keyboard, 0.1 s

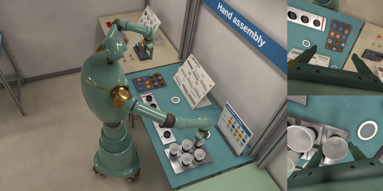R 429 1456 913, 0 100 0, 65 0 76, 79. L 54 1175 1563, 1 100 0, -39 0 92, 110. Base. Camera 1547, 1 73 68, 100 -2 0

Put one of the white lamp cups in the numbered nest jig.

R> x12
